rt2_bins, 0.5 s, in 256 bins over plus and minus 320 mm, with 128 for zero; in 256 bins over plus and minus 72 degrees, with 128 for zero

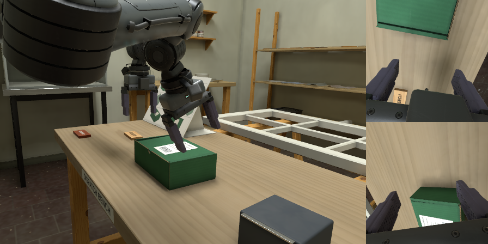R 440 -292 170, 42 4 -90, -90 -7 -43, 94. L 416 71 167, 0 0 -100, -100 -8 0, 91. Camera 124 -830 339, 44 87 -22, 89 -45 2

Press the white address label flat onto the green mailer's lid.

0 128 128 128 128 128 128 0 127 137 130 128 128 128 0
